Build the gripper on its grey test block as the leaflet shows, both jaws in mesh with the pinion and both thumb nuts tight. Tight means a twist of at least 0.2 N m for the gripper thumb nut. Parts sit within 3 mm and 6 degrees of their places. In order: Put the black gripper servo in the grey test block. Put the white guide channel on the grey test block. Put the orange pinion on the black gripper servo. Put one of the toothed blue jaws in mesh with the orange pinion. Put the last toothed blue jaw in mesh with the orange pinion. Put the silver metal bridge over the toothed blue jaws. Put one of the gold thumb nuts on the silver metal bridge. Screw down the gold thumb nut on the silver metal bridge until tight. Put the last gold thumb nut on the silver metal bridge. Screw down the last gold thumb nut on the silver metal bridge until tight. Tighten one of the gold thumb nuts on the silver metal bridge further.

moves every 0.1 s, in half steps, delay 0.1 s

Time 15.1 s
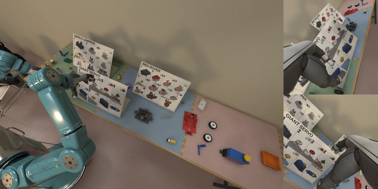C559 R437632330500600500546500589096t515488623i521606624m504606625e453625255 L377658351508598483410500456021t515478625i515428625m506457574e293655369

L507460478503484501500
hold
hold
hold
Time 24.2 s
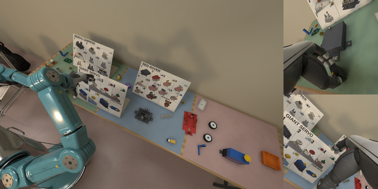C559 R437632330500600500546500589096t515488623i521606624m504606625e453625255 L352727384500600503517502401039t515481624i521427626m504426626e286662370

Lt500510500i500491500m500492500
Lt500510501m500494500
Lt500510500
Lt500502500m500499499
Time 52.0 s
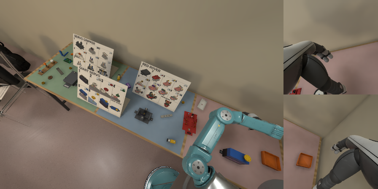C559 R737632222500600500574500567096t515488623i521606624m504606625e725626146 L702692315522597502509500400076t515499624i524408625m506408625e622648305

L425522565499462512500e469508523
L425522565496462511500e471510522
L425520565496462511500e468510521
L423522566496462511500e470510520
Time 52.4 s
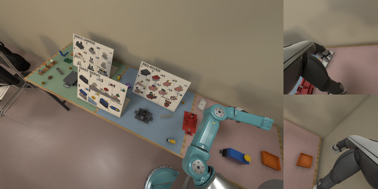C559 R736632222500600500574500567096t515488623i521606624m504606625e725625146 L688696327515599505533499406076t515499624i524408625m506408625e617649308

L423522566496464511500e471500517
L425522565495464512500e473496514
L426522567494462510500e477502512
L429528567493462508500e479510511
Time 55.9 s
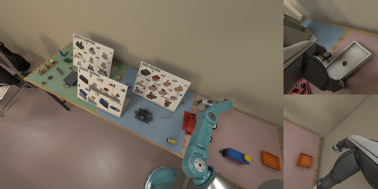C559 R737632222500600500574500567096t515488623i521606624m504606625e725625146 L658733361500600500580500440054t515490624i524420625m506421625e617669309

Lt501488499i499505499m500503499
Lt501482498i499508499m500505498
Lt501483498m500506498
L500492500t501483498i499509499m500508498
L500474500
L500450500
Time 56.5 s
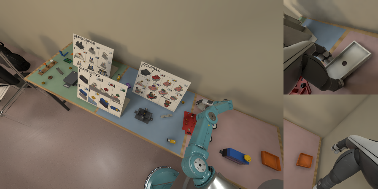C559 R737632222500600500574500567096t515488623i521606624m504606625e725625146 L658733360500600500580500440051t516487624i524421625m506421625e617669309

L500426500e489454510
L497406499e485442510
L492396497500502500500
L475402490500510500500
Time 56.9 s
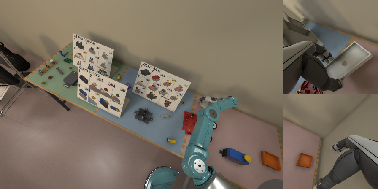C559 R737632222500600500574500567096t515488623i521606624m504606625e725625146 L658718361500600500580500440051t516488624i524422625m506422625e614660311

L450416481500520500500
L427436472498526501500e385444534
L409462463498532501500e368452527
L399484459498536501500
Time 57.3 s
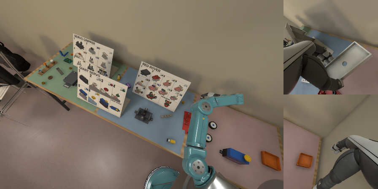C559 R737632222500600500574500567096t515488623i521606624m504606625e725625146 L649700357500600501571500430051t516488624i524422625m506422625e597649317

L394498459498538501500
L396504458498538501500
L397508456498538501500
L397510456498538501500
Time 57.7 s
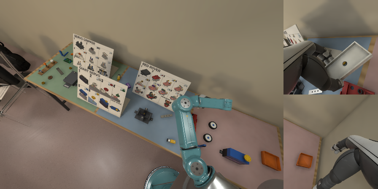C559 R736632222500600500574500567096t515488623i521606624m504606625e725626147 L627698348500600501550501413051t516488624i524422625m506422625e567647319

L395510457498538501500
L396508458498538501500
L396508458498538501500
L395508461498536501500
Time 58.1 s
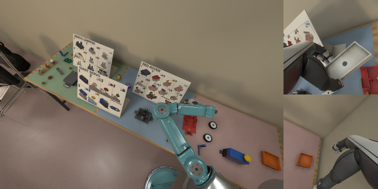C559 R737632222500600500574500567096t515488623i521606624m504606625e725626147 L602700337500600501520501402051t516488624i524422625m506422625e530660304

L395506466498536501500
L393506471498534501500e404574365
L391506479498532501500e426570358
L388506487498530501500e451558363
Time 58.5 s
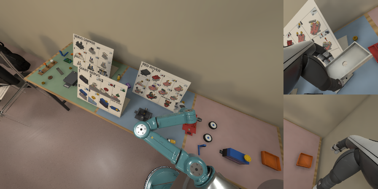C559 R737632222500600500574500567096t515488623i521606624m504606625e725625146 L583701331500600501497501400051t516488624i524422625m506422625e514671284

L386504497499526503500e470548379
L388500505500524500500e482532397
L390500513500520500500e490522422
L391502519501518502500e498512452
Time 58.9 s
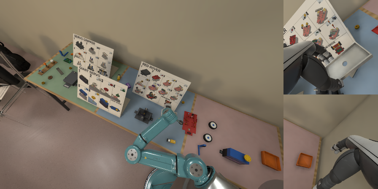C559 R736632222500600500574500567096t515488623i521606624m504606625e725625146 L559702329501600500477500403051t516488624i524422625m506422625e506682257

L392500526501516502500e499506471
L391504528499514503500e499500489
L395512531501514502500
L406528527500512500500
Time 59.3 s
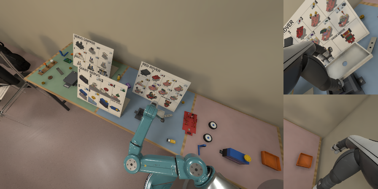C559 R736632222500600500574500567096t515488623i521606624m504606625e725625146 L535702334500600500465500406051t516488624i524422625m506422625e506684250

L425552520500510500500e504514500
L450564512501506502500e508524498
L476562505t500483498i500509499m500508499e508524494
L492546502e506516495
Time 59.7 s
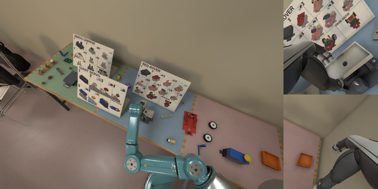C559 R737632222500600500574500567096t515488623i521606624m504606625e725626147 L519712338501600500459500409051t516488624i524422625m506422625e507686250

L497524499
hold
hold
hold
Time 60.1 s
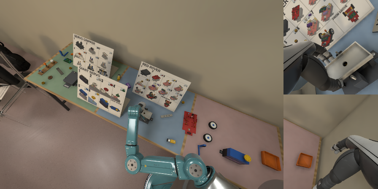C559 R736632222500600500574500567096t515488623i521606624m504606625e725625146 L518718338500600501459501409051t515488624i524422625m506422625e507688249

L500500500502502499500
L501500502504502496500
L499502503505500493500
L498502501505500493500
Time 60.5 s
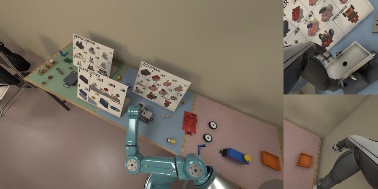C559 R737632222500600500574500567096t515488623i521606624m504606625e725625146 L518718339501600502458502409051t515488624i524422625m506422625e508689248

L500502500506500495500
L501502502506500495500
L501506502
L497512499e495492491
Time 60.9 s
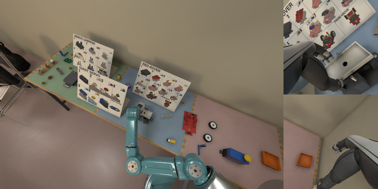C559 R737632222500600500574500567096t515488623i521606624m504606625e725625146 L518719339506600507458509410051t515488624i524422625m506422625e509692247

L498508496e486468485
L497504495e481454485
L500504500493500504500t502483498e484456504
L502508504486500507500e491472522
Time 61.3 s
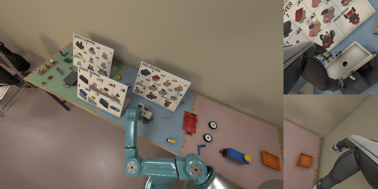C559 R737632222500600500574500567096t515488623i521606624m504606625e725625146 L518720339506600507458509410051t515488624i524422625m506422625e506686245

L502510504488500506500e497486520
L501510502
L501510502
L501508502
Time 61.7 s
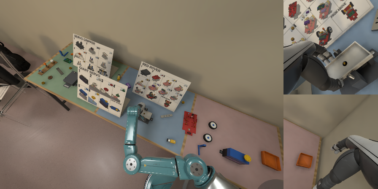C559 R736632222500600500574500567096t515488623i521606624m504606625e725625146 L518722339502600499458500409051t515487624i524422625m506422625e505682248

L500506500
hold
hold
hold
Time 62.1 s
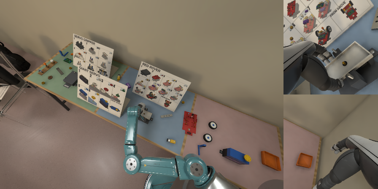C559 R737632222500600500574500567096t515488623i521606624m504606625e725625146 L518723339503600499458501409051t515488624i524421625m506421625e505683248

Lt501492499i499504499m500504499
Lt500499500i500500501m500501500
Lt500501500i500499500m500499500
Lt500501500i500498500m500498500
Lt500502500i500498500m500498500
Lt500503500i500497500m500497500
Lt500507500i500492500m500492500
Lt500505500i500493500
Lt500503500
